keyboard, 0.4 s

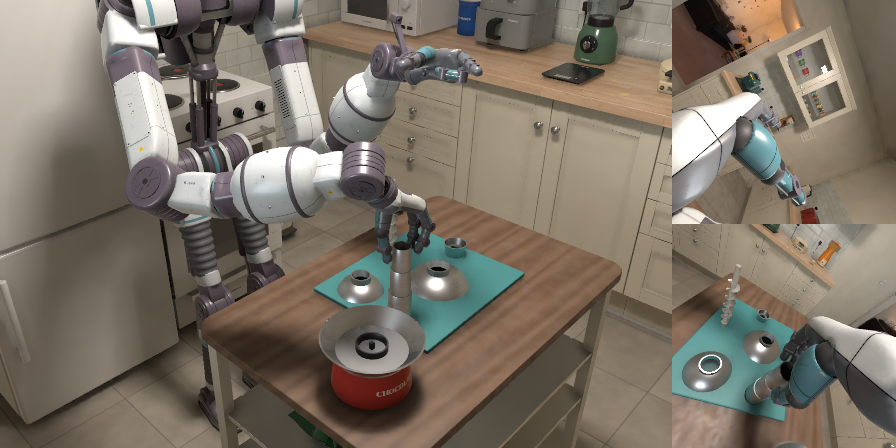R 128 735 1190, 2 100 0, 79 -2 61, 52, tips 21 22 153, 30 95 154, 6 93 155. L 196 368 1244, -20 -17 -97, -98 -3 20, 83, tips 21 14 152, 22 -126 154, 8 -54 93. Base. Camera 929, -1 49 87, 100 1 0

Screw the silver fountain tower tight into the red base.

R> f4 x1
